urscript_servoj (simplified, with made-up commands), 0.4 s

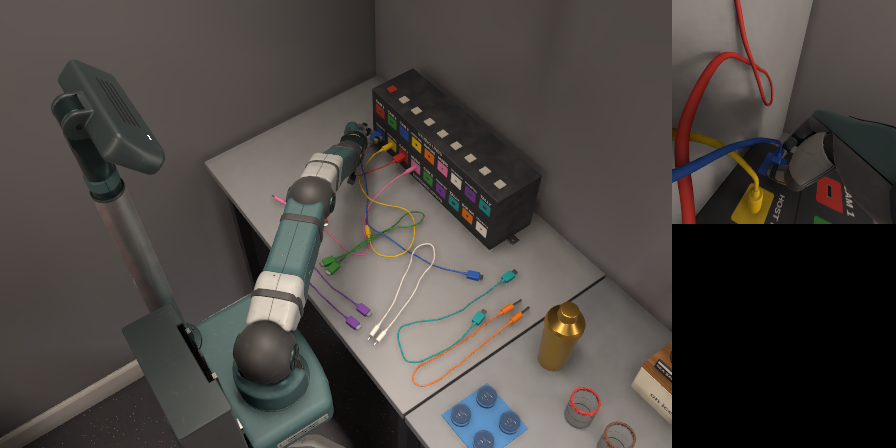R joints -44 78 49 -13 -71, 683 573 58, 86 5 -51, -6 100 -1, 7, tips 17 29 124, 17 57 124, 6 45 63. Torso joints 697. Base. Camera -115 -640 1497, 29 55 -78, 84 -54 -6
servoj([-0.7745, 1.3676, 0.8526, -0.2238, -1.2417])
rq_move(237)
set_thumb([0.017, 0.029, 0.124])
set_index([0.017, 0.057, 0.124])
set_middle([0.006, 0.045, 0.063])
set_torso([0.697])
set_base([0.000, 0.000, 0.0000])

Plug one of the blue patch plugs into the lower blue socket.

servoj([-0.7661, 1.4064, 0.7840, -0.1956, -1.2438])
rq_move(255)
set_thumb([0.019, 0.065, 0.109])
set_index([0.022, 0.028, 0.109])
set_base([0.000, 0.000, 0.0006])
